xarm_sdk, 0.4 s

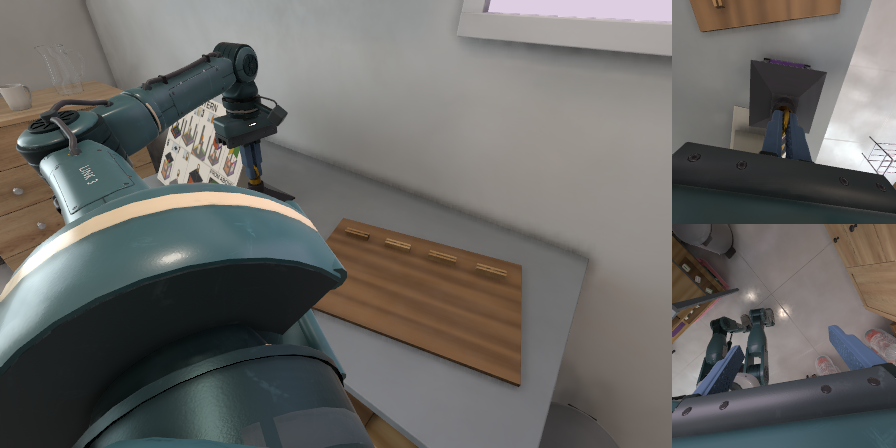R 270 -353 1143, 0 0 -100, 0 -100 0, 110. L 188 714 1001, 0 0 -100, -94 -33 0, 7. Base. Head 64 37. Camera 68 78 1328, 35 72 -60, 90 -44 0
right.set_servo_cartesian([270.3, -353.1, 1143.2, -179.8, 0.1, 0.0])
right.set_gripper_position(850)
left.set_servo_cartesian([188.4, 713.7, 1000.6, -179.9, 0.0, -70.4])
left.set_gripper_position(51)
base.move(0.0, 0.0, 0.0)
head.move(63.7, 36.9)

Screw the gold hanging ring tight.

right.set_servo_cartesian([269.9, -353.1, 1143.1, -179.7, 0.1, 0.0])
left.set_servo_cartesian([188.6, 714.3, 1000.4, -179.9, 0.5, -68.8])
left.set_gripper_position(326)
base.move(0.0, 0.1, 0.0)
head.move(63.6, 36.9)
